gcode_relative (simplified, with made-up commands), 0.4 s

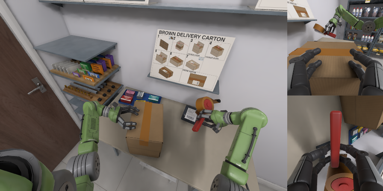R 592 -254 197, 44 47 -76, 25 75 61, 15, tips 18 -15 146, 18 16 146, -18 15 146, -18 -17 146. L 495 136 234, 6 -98 -21, -100 -6 0, 74, tips 19 45 146, 18 -45 147, -18 -45 147, -18 46 147. Base. Camera 113 14 782, 72 14 -68, 19 -98 0

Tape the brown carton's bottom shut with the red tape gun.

T1 G91 G1 X0.4 Y-108.7 Z-40.3 A-16.0 B6.6 C3.3 S0.7
T1 M100 (index) 0.0 0.1 1.1
T1 M100 (middle) 0.0 -0.3 -0.9
T1 M100 (ring) 0.0 -1.0 0.9
T2 G91 G1 X0.0 Y-0.3 Z0.0 A0.0 B0.0 C0.0 S74.6
T2 M100 (middle) 0.0 -1.0 -0.1
